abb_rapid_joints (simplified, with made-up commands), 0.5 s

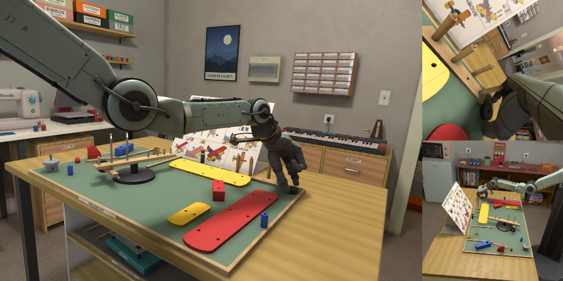R joints 79 47 46 -11 -50 -21, 191 -799 40, -37 -20 -91, 46 -89 0, 32, tips 20 21 148, 20 92 150, 8 53 89, -13 49 79. Torso joints 665. Base. Camera -401 -254 332, 89 -41 -22, -41 -91 5
MoveAbsJ [79.2,46.7,45.5,-11.3,-49.6,-21.3], v10, fine, tool0;
g_MoveTo 32.1;
Set_thumb [19.9,21.0,148.4];
Set_index [19.9,91.7,149.7];
Set_middle [8.1,52.6,89.3];
Set_ring [-13.3,48.6,79.5];
Set_torso [665.4];
Set_base [0.0,0.0,0.0];

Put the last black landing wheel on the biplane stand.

MoveAbsJ [79.3,47.2,43.0,-11.4,-47.6,-21.2], v20, fine, tool0;
g_MoveTo 29.3;
Set_thumb [19.6,23.8,148.4];
Set_index [19.9,89.2,149.7];
Set_middle [8.1,52.7,89.4];
Set_ring [-13.3,48.8,79.5];
Set_base [-0.1,0.0,0.0];
